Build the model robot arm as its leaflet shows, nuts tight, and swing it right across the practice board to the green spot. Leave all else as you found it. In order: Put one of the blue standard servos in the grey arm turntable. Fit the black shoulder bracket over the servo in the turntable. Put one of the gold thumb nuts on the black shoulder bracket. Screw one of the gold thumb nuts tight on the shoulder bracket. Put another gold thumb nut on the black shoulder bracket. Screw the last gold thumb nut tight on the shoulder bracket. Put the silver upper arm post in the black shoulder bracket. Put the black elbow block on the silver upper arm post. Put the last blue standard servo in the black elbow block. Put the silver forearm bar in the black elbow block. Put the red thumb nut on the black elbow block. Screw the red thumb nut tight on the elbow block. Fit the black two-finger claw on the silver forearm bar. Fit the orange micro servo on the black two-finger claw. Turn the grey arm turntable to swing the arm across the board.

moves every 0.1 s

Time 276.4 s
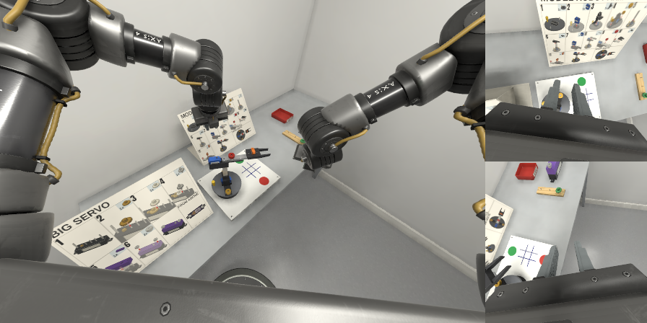C550 R558617352521578559594501465032e582517318 L465600380484588546592497538023e427511327 E505550

R447525500505486499500 L449486516501495503500
R447525499505486499500 L458488513500497503500
R448525498505487499500e449528508 L469491510500498502500
R448524496505488500500e449527504 L484494505
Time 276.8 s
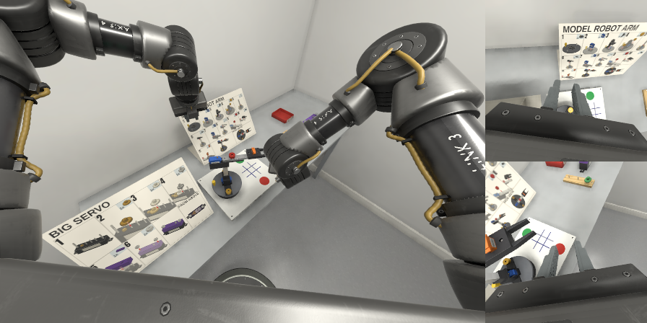C550 R536628351510573567599500484032e562529323 L448595386479587545590499543023e417509324 E505550

R446523495505488500500
R445521494505488500500
R445520494504489500500e464532497
R445519493504490500500e470536496
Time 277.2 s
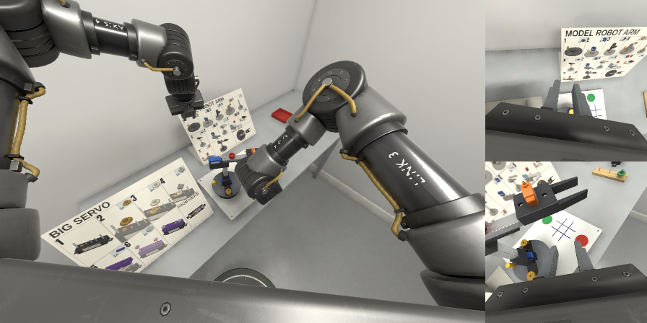C550 R513637349499568573600501501032e543541322 L446594386479587545590500543023e416509324 E505550

R445518492504490500500e475538494 L500500500
R445517491504490500500e476537492 L500500500
R444516490504491501500e479538492
R444515490503492501500e481537490
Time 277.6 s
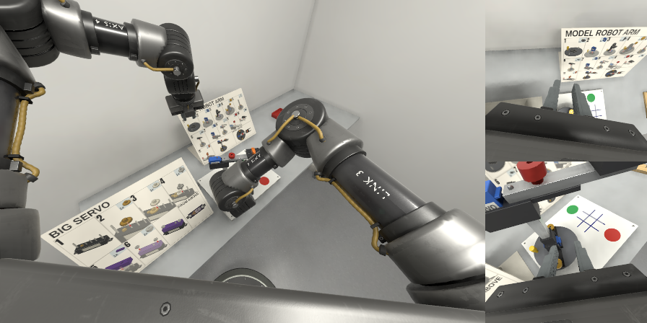C550 R489645345489564576599500515032e532557319 L446594386479587545590500543023e416509324 E505550

R446513492503493501500e486539489
R453514497503494501500e493538490
R464514502502496500500e499533493
R480511506501497500500e504520497
